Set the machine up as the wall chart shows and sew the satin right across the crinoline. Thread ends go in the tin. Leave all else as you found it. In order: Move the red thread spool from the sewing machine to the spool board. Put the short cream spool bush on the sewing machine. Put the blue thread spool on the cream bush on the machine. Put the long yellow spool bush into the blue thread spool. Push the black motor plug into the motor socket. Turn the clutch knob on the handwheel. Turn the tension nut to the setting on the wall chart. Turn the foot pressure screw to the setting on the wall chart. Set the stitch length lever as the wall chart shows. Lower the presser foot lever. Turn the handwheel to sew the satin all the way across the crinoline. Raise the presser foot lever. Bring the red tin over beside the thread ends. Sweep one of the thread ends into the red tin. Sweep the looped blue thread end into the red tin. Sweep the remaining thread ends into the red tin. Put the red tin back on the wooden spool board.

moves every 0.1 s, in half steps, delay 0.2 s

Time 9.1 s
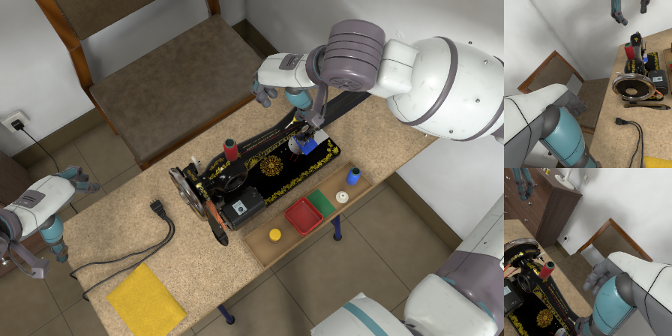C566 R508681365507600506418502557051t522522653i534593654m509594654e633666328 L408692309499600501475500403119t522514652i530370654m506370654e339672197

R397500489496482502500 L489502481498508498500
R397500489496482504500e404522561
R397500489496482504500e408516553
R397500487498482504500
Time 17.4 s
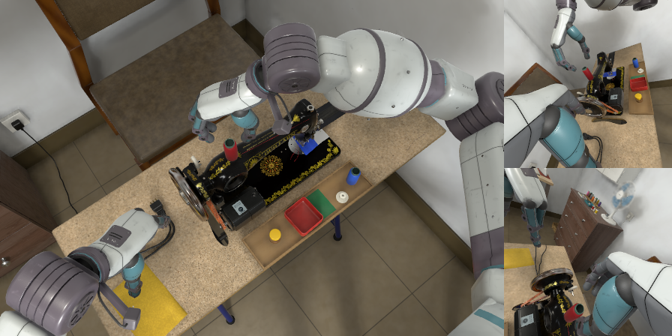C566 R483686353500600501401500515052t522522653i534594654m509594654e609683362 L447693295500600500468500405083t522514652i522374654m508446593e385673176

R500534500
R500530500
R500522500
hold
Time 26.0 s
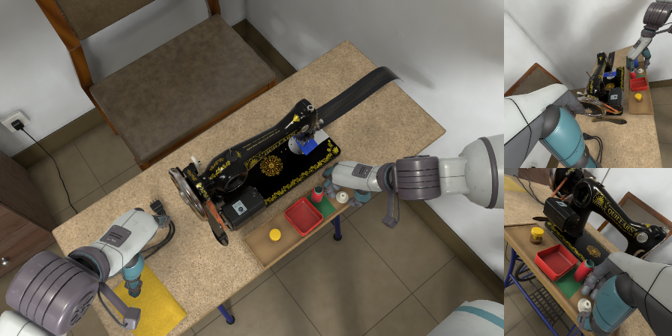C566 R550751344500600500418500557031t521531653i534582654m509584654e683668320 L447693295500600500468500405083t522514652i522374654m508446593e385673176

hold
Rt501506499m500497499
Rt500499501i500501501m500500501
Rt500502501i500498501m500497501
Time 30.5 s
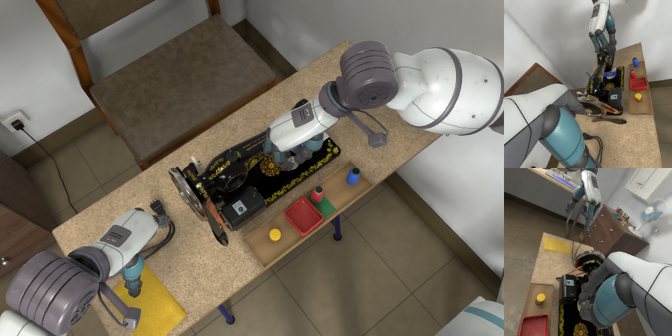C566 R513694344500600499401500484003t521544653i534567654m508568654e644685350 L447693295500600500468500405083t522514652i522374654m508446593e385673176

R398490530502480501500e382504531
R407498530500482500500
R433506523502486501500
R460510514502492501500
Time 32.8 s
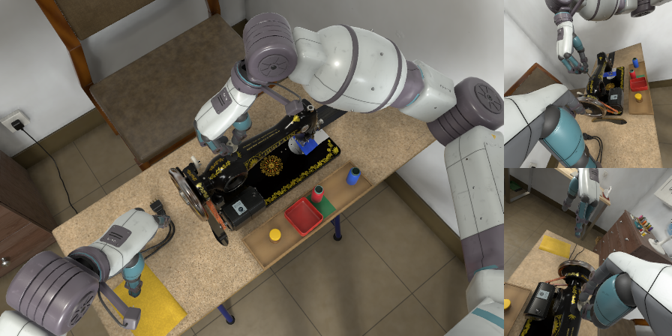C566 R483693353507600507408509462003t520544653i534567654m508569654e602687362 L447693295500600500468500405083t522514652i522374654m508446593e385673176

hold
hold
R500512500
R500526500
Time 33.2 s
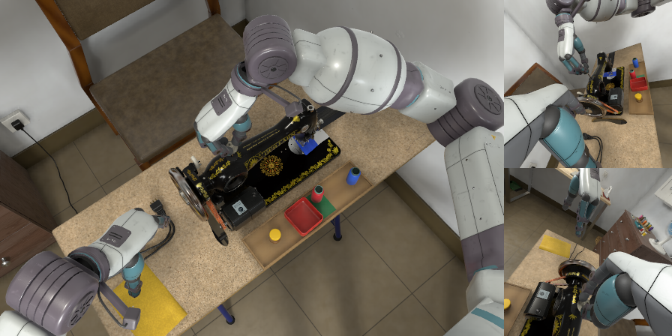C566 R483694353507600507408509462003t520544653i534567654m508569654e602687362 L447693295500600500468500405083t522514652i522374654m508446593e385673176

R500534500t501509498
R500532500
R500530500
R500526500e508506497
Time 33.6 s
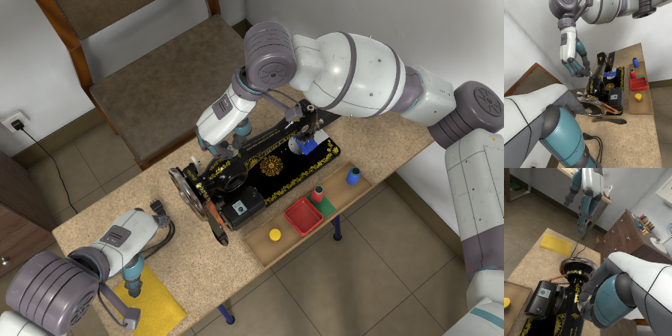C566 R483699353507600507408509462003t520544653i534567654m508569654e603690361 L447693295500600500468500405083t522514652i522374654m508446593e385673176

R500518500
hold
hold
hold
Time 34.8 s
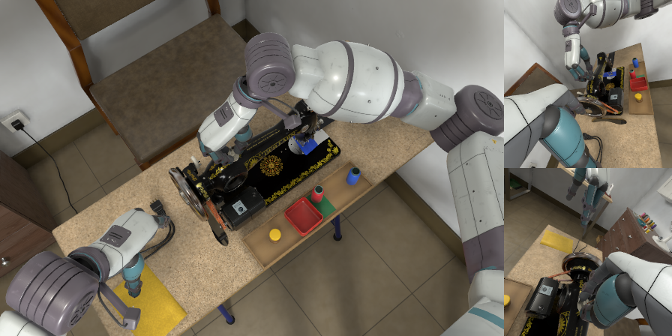C566 R483704353507600507408509462007t520542653i534568654m508570654e604691361 L447693295500600500468500405083t522514652i522374654m508446593e385673176

Rt501490500i500513500m500511500
Rt501490500i500513501m501511501
Rt500492500i500509501m501509501
Rm500506500
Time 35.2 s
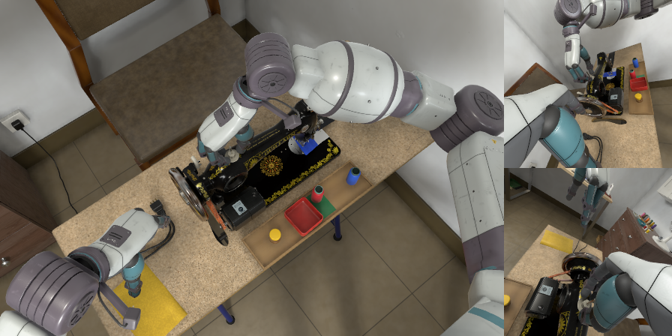C566 R483704353507600507408509462023t521535654i534579654m508579654e604691361 L447693295500600500468500405083t522514652i522374654m508446593e385673176

Rt500498500
Ri500501500
hold
hold
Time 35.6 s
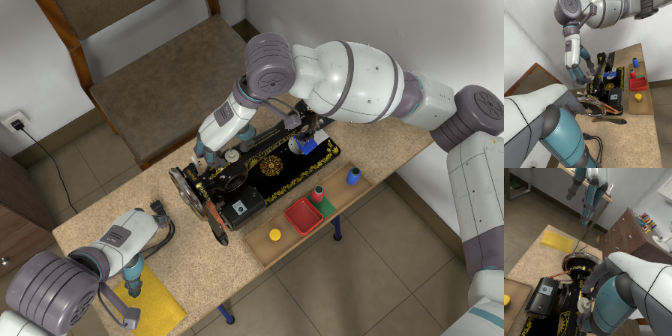C566 R483704353507600507408509462040t521528653i534588655m509588654e604691361 L447693295500600500468500405083t522514652i522374654m508446593e385673176

R502488496
R505466489
R526454484500504500500
R558458482499512502500
R583464481498518504500
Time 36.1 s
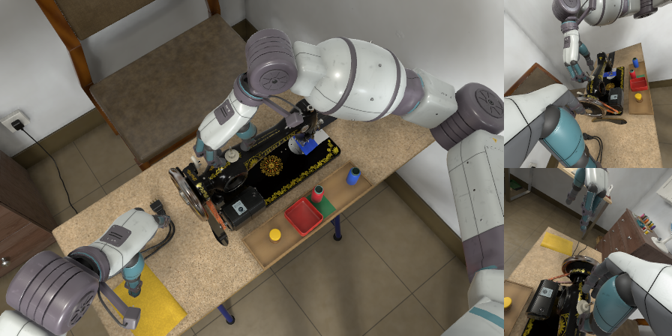C566 R484700351507600507408509463040t521528653i534588655m509588654e604690361 L447693295500600500468500405083t522514652i522374654m508446593e385673176

R597472479498520504500e608478480
R603484481496520503500
R603496486496522503500
R601514494496522503500
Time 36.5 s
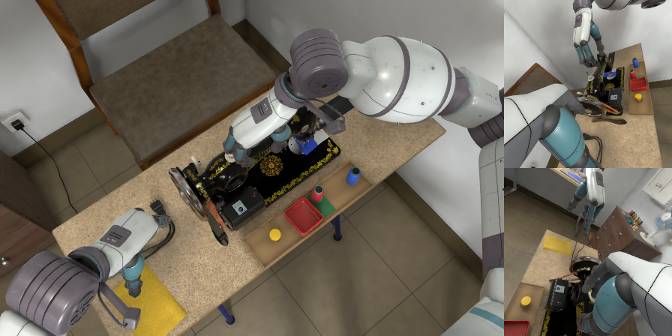C566 R503693346505600506403506475040t521528653i534588655m509588654e621686359 L447693295500600500468500405083t522514652i522374654m508446593e385673175

R598534506497522501500
R591550514497520501500
R582560518496520503500
R578568523496518503500
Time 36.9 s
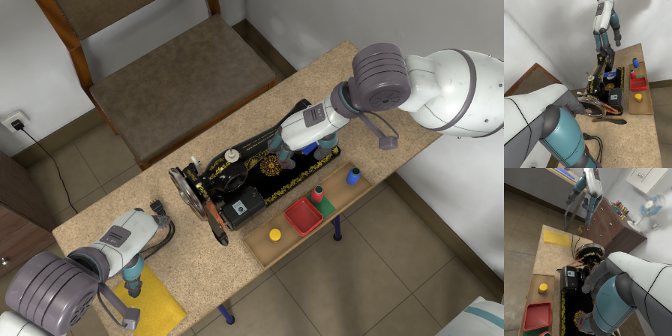C566 R524697346504600504400504492040t521528653i534588655m509588654e649682348 L447693295500600500468500405083t522514652i522374654m508446593e385673175

R577568525497518501500
R578568523499518502500
R579568521498518504500
R574568521498518504500
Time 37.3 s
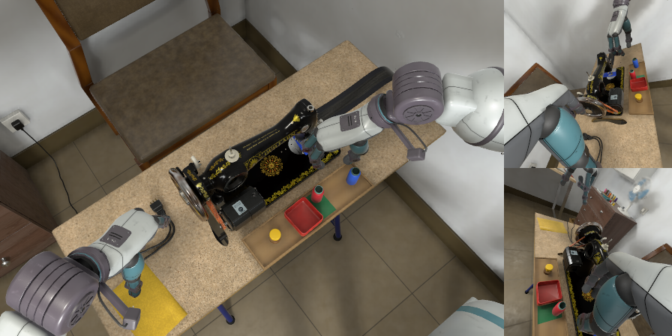C566 R541712350502600501400502506040t521528653i534588655m509588654e673674331 L447693295500600500468500405083t522514652i522374654m508446593e385673175

R568570520499516502500e544448442
R549566518500512500500
R521554512
R503538508500502500500
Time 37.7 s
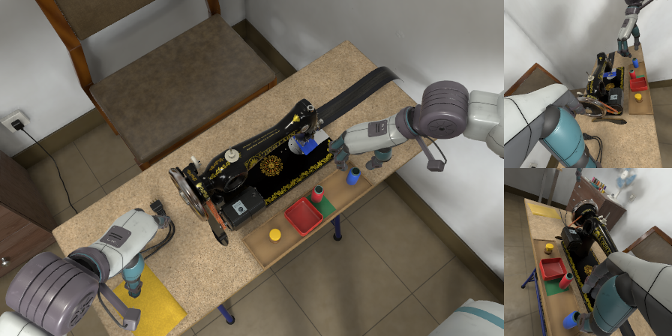C566 R557727355500600500402500518040t521528653i534588655m509588654e686660316 L447693295500600500468500405083t522514652i522374654m508446593e385673175

R498516504
hold
hold
hold
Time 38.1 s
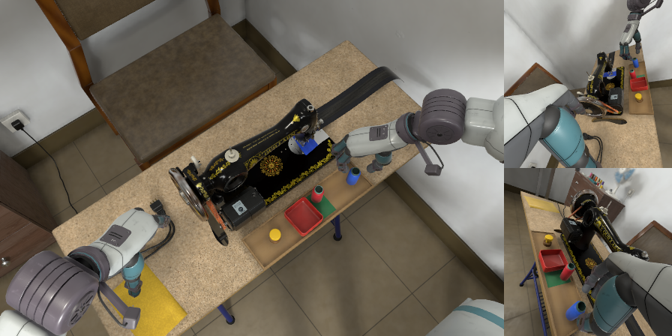C566 R558733356500600500402500520040t521528653i534588655m509589654e687660314 L447693295500600500468500405083t522514652i522374654m508446593e385673176

R496518498
R493536496
R495542496
R499536497
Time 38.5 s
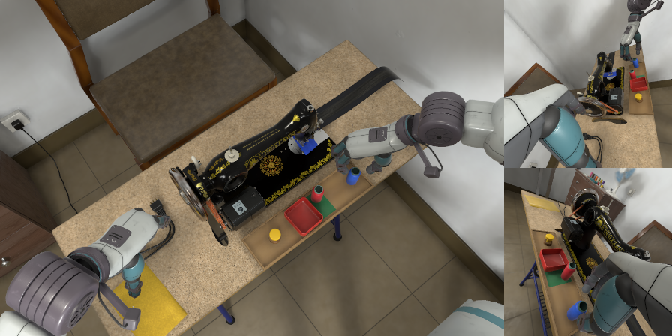C566 R557736356500600500402500520040t521528653i534588655m509589654e687660315 L447693295500600500468500405083t522514652i522374654m508446593e385673176

R500520500
R500506500
hold
hold
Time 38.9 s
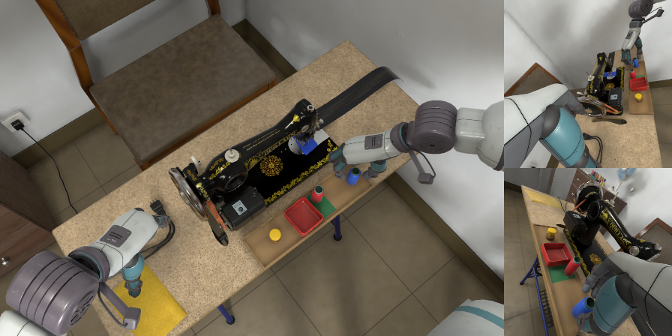C566 R557742355500600500402500520040t521528653i534588655m509589654e686662316 L447693295500600500468500405083t522514652i522374654m508446593e385673176

Rt501503500i500497500m500498500
Rt501506500i500494500m500495500
Ri500493500
Rt500505500i500493500m501495500
Rt500504500i500493500m501495500
Rt500504500i500493500m500495500
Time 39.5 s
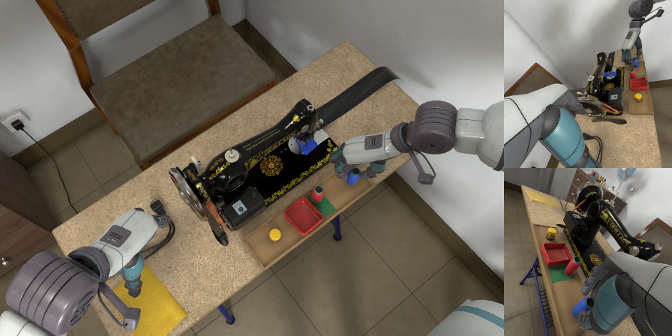C566 R557742355500600500402500520029t522533653i534582655m509584654e686662316 L447693295500600500468500405083t522514652i522374654m508446593e385673176

Rt500505500i500493500m500495500
Rt500505500i500493500m500495500
Rt500502499i500498499m500499500
Rt500504498i499498498m500499499
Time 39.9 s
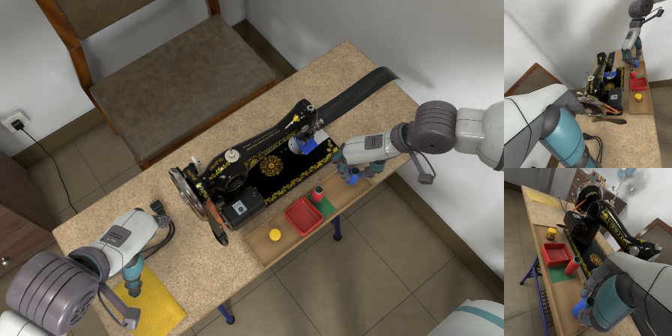C566 R557742355500600500402500520020t522536654i534574656m509579655e686662316 L447693295500600500468500405083t522514652i522374654m508446593e385673176

R500498500t500505498
R500478500
R500452500500496500500i500498500
R500424500500486500500
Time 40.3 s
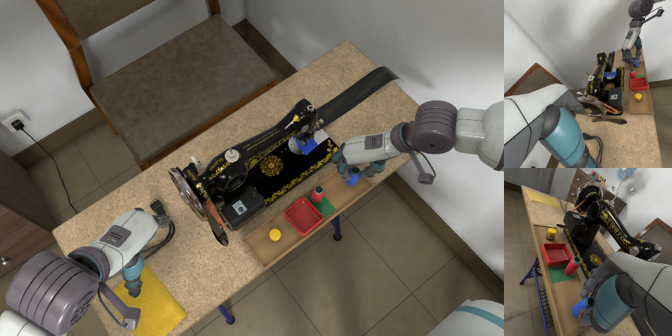C566 R557741355500600500402500520019t521537653i534574654m509578654e686662316 L447693295500600500468500405083t522514652i522374654m508446593e385673176

R497408501500476500500
R487400500500470500500
R473400496498470499500
R452410490498476499500
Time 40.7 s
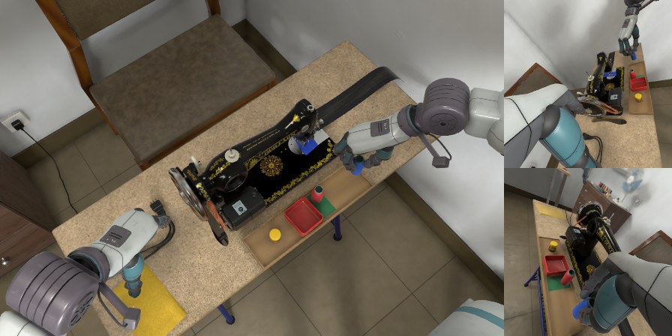C566 R557724355500600501400500508017t522538653i534573655m509579654e687660315 L447693295500600500468500405083t522514652i522374654m508446593e385673176

R434420485498482499500
R421428484498484499500
R415432483500486500500e410556583
R414436480500486500500e399546582
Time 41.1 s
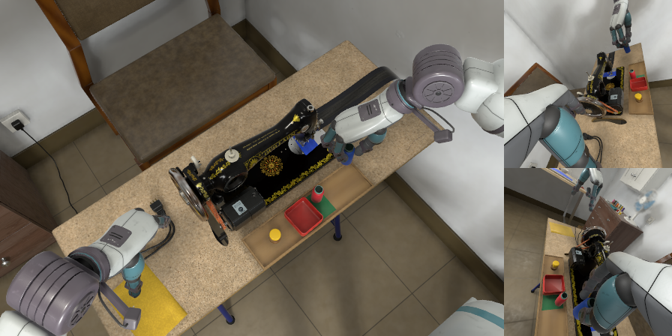C566 R548707353500600500400500492017t522538653i534572655m509579654e679668325 L447693295500600500468500405083t522514652i522374654m508446593e385673176

R415436478500486500500e392536579
R414438480500488500500e389526572
R412438484500488500500
R407448490500488500500
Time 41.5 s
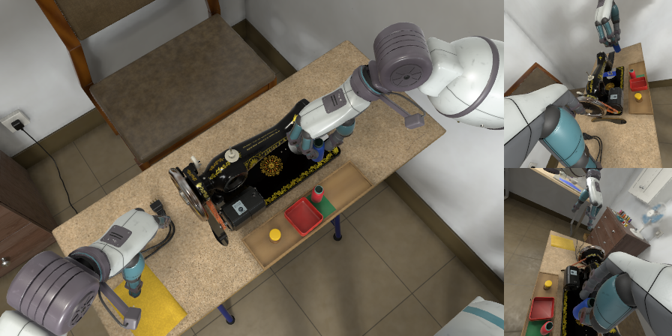C566 R527691348500600500402500480017t522538653i534572655m509579654e657679343 L447693295500600500468500405083t522514652i522374654m508446593e385673176

R401462498500486500500
R398478508500486500500
R396488516500488500500
R399496519500490500500e395498524
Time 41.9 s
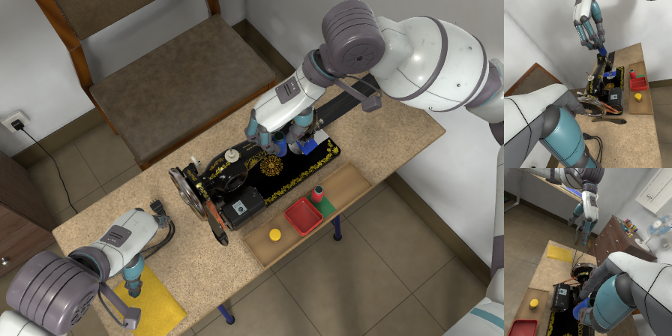C566 R506681347500600500405500470017t522538653i534572655m509579654e630682357 L447693295500600500468500405083t522514652i522374654m508446593e385673176

R407500521502490501500
R435510515
R467520508501496503500
R489516504t501502500i500498499m499497499
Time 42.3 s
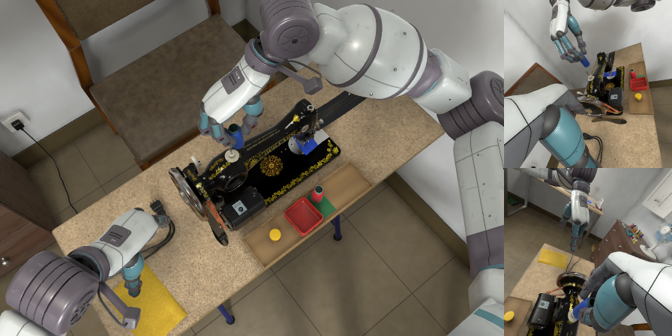C566 R485680351501600500407501463017t522538653i534572655m509579654e605682362 L447693295500600500468500405083t522514652i522374654m508446593e385673176

R497508501
hold
hold
hold
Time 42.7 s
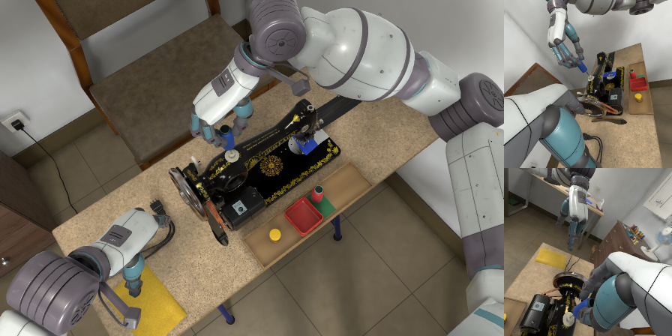C566 R483682352500600500408500462017t522538653i534571654m509578654e601683363 L447693295500600500468500405083t522514652i522374654m508446593e385673176

hold
hold
R504512500
R506524501498500499500
R504534500
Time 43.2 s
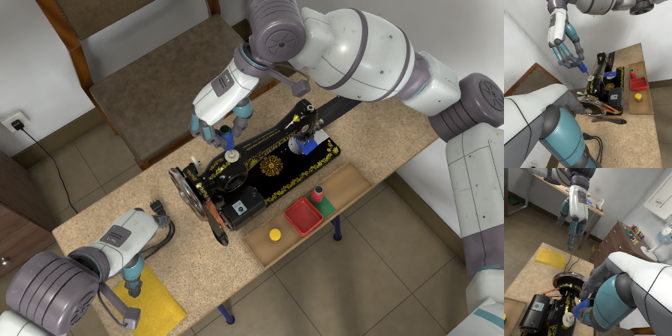C566 R482682352500600500408500462016t523538653i534571654m508578654e601684363 L447693295500600500468500405083t522514652i522374654m508446593e385673176

R502540501t499503499
R500536500
R500524500
R500520500
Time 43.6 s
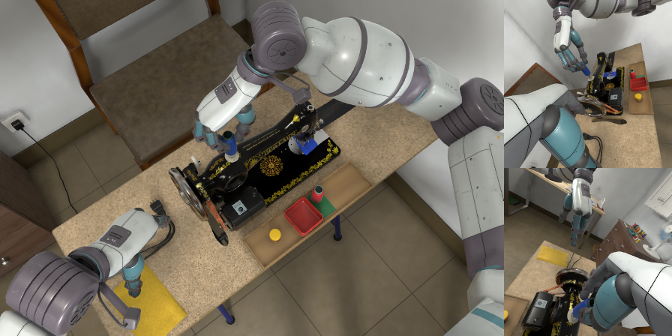C566 R483689352500600499408500462016t523538653i534571654m508578654e604687362 L447693295500600500468500405083t522514652i522374654m508446593e385673176

R500520500
hold
hold
R500502500
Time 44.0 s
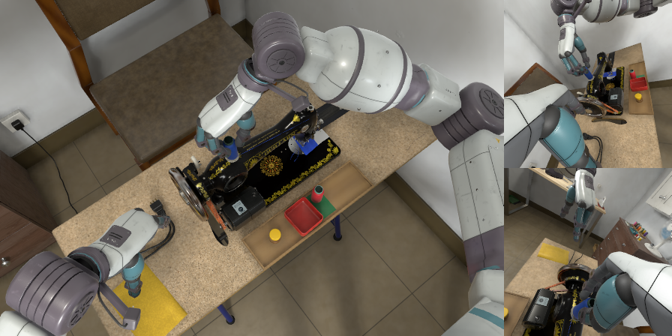C566 R483694352500600499408500462016t522538653i534571654m508578654e605690361 L447693295500600500468500405083t522514652i522374654m508446593e385673176

hold
Rt499502500m500499500
Rt500501500
Rt500499500i500501500m500501500
hold
Rt500499500i500502500m500501500
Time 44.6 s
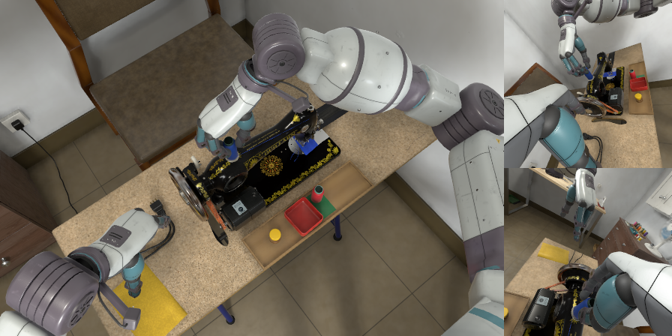C566 R483695352500600499408500462016t522538653i534571654m508578654e605690361 L447693295500600500468500405083t522514652i522374654m508446593e385673176

Rt500499500i500502500m500502500
Rt500496500i500504500m500504500
Rt500493500i500509500m500507500
Rt500490500i500515501m500510500
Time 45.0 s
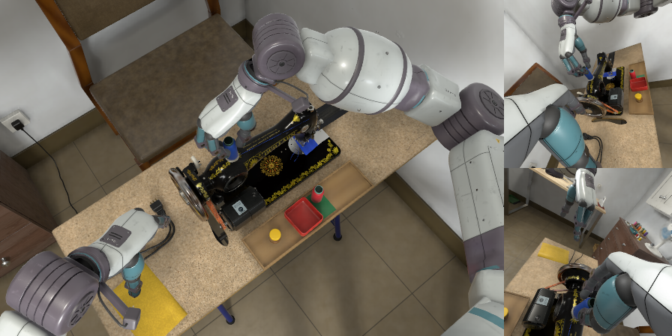C566 R483695352500600499408500462020t522536653i534573654m508580654e605690361 L447693295500600500468500405083t522514652i522374654m508446593e385673176

Ri500514501
Rt499496500
hold
hold
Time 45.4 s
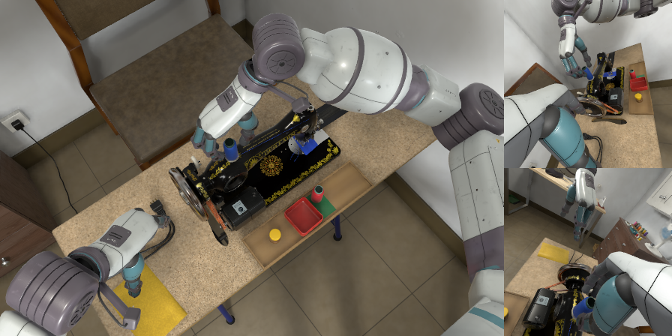C566 R483695352500600499408500462042t522527653i534588655m509590654e605690361 L447693295500600500468500405083t522514652i522374654m508446593e385673176

hold
R500496500
R502478496
R504460491e500476504
R512450479500502500500
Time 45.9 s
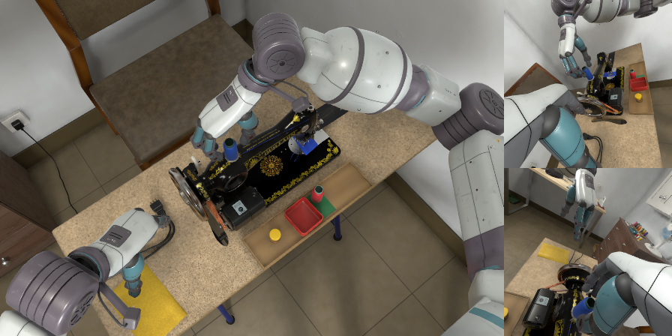C566 R483694352500600499408500462044t521526653i534590655m509591654e605690361 L447693295500600500468500405083t522514652i522374654m508446593e385673176

R524454465500504500500
R540482446500508500500
R552514430500510500500
R556538427500510500500
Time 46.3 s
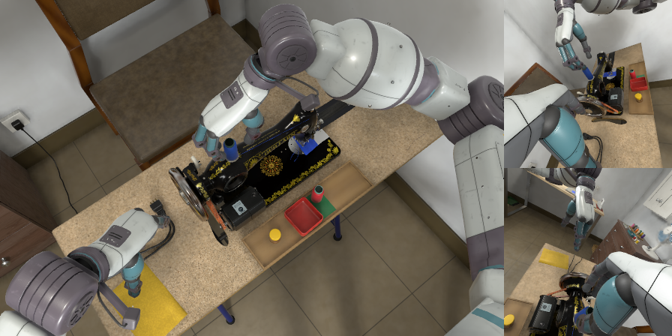C566 R487684346500600499407500464044t521526653i534590655m508591654e606685362 L447693295500600500468500405083t522514652i522374654m508446593e385673176

R551550432500512500500e571512482
R542568442498512499500e568516480
R534584454498510499500e561526476
R525594463500508500500e556532476
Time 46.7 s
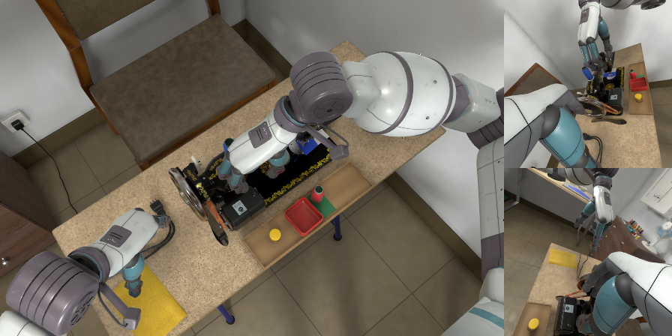C566 R499694331500600501404500472044t521526653i534590655m509591654e620687359 L447693295500600500468500405083t522514652i522374654m508446593e385673176

R520596468499508502500e550530476
R519596469497510501500
R520596472500510500500
R517594475502508501500
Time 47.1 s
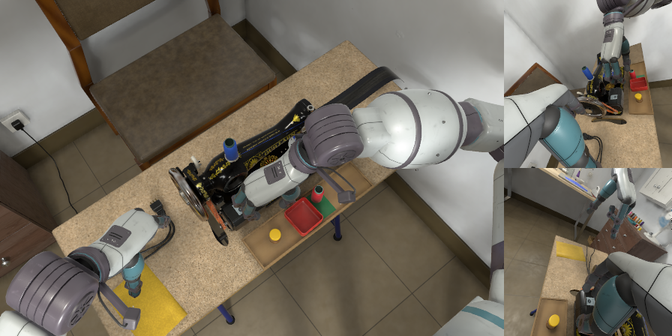C566 R504714323500600500402500479044t521526653i534590655m508591654e632693354 L447693295500600500468500405083t522514652i522374654m508446593e385673176

R512588479500506500500
R505570489500504500500
R500550500
R498526504
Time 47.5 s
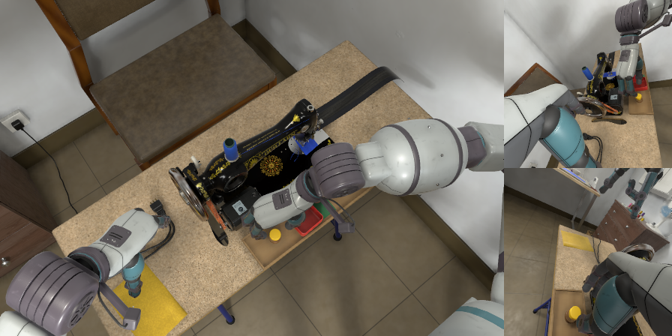C566 R507734318500600500401500485044t521526653i534590655m508591654e640700348 L447693295500600500468500405083t522514652i522374654m508446593e385673176

hold
hold
hold
R500516500t500503500i500497500m501497500
R501534498i500498500m501500500e505508494
